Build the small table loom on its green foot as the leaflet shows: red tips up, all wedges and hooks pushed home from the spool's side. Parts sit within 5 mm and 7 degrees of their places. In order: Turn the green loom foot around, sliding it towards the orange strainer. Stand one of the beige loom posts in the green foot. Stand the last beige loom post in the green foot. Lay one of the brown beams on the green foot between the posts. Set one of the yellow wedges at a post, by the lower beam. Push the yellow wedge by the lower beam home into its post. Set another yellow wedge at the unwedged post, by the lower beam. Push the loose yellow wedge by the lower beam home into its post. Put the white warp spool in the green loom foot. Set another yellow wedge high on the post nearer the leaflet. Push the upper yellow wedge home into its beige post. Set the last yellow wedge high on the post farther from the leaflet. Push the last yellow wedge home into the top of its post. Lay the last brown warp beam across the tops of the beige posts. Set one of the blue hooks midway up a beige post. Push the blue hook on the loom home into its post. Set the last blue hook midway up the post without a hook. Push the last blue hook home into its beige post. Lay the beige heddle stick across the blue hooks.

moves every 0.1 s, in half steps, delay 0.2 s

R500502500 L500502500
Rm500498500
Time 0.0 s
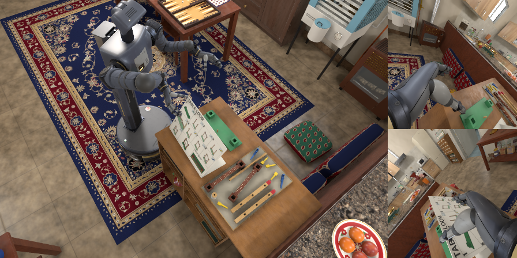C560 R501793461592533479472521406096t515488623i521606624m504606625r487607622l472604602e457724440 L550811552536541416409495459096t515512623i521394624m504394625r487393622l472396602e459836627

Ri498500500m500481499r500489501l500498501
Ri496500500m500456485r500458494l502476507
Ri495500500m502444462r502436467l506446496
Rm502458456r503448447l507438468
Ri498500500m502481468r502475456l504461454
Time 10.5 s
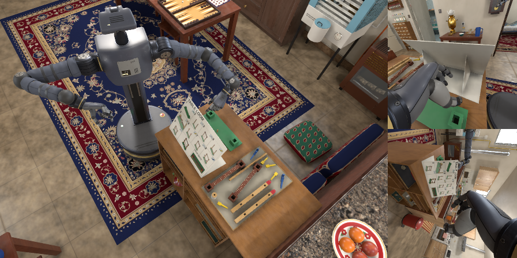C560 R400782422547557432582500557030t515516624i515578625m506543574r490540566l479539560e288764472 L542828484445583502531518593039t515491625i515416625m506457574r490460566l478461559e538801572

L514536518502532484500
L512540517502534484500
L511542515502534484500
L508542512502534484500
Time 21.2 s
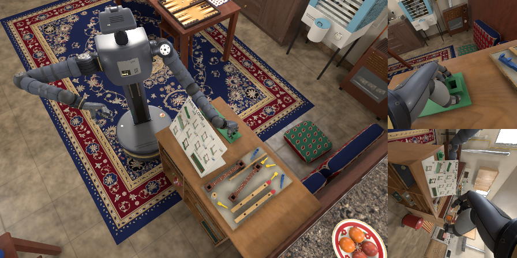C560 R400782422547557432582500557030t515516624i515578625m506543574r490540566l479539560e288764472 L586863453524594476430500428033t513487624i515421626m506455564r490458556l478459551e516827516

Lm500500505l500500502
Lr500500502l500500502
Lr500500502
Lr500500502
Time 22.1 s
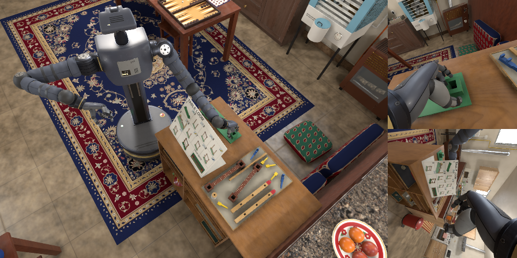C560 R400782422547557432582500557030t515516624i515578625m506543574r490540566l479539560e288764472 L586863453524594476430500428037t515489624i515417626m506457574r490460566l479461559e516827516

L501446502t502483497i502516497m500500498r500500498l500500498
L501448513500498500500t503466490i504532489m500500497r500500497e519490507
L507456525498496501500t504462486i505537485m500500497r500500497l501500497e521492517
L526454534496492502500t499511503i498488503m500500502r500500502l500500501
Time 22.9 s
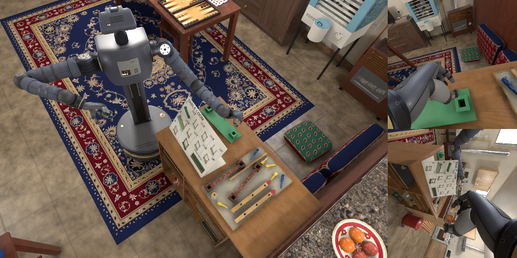C560 R400782422547557432582500557030t515516624i515578625m506543574r490540566l479539560e288764472 L594841461526593475435498424014t515474624i516432625m506457573r490460565l478461559e522823519

L565430519497496499500
L566430521
L566430521497500499500
L566432521
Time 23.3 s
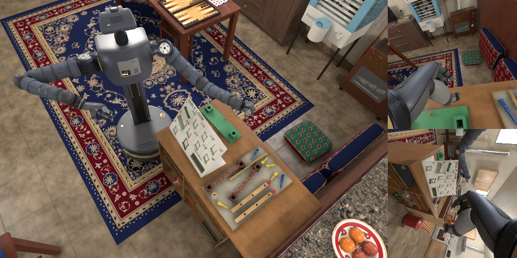C560 R400782422547557432582500557030t515516624i515578625m506543574r490540566l479539560e288764472 L609825465526593474438496422021t515479625i515428626m506457574r490460566l478461559e530812516

L567432522499502498500
L567432527501506497500
L566432530501508497500
L568434533499512498500
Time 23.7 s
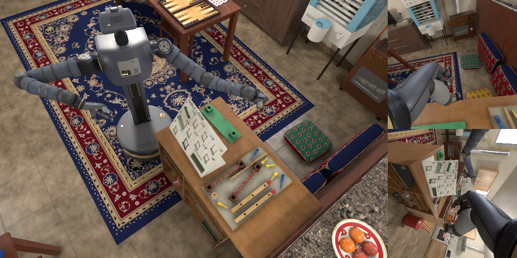C560 R400782422547557432582500557030t515516624i515578625m506543574r490540566l479539560e288764472 L624809470526593473437495423022t515479625i515428626m506457574r490460566l478461559e538798513

L567434536501514497500
L562434540503518497500
L557434544503522497500
L547436551503524497500
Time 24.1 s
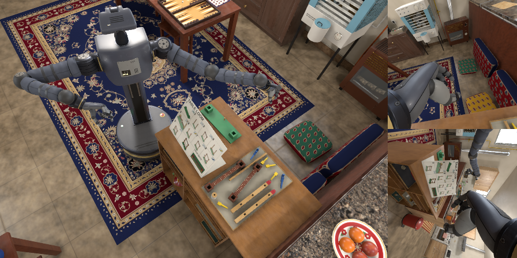C560 R400782422547557432582500557030t515516624i515578625m506543574r490540566l479539560e288764472 L638794478524593471429496429022t515479625i515428626m506457574r490460566l478461559e543781513

L532438556503524497500
L510448552503520497500
L493462543501514497500
L490482522
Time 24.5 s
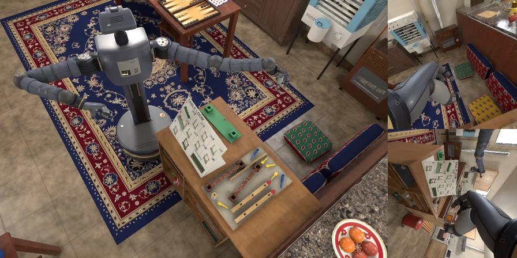C560 R400782422547557432582500557030t515516624i515578625m506543574r490540566l479539560e288764472 L647780489520593469418499443022t515479625i515428626m506457574r490460566l478461559e547767517

L496496506
hold
hold
hold
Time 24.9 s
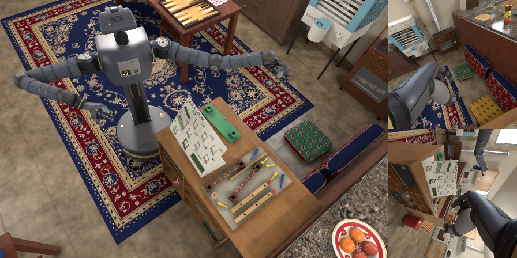C560 R400782422547557432582500557030t515516624i515578625m506543574r490540566l479539560e288764472 L646776493520593469415500447022t515479625i515428626m506457574r490460566l478461559e548769522

L498502501
B500500498
B500500491
B500500481
B500500471
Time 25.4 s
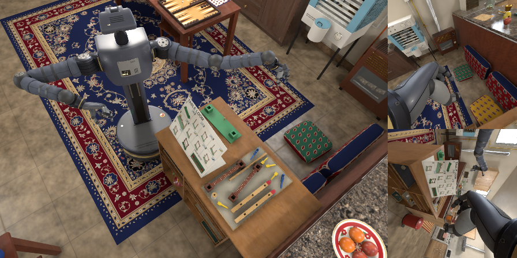C560 R399782422546557432582500557030t515516624i515578625m506543574r490540566l479539560e288764472 L646776492520593469415500447022t515479625i515428626m506457574r490460566l478461559e548769522

L497500497 B500500462
R496502500 L496502495 B500500454
B500500447
L497502499 B500500440
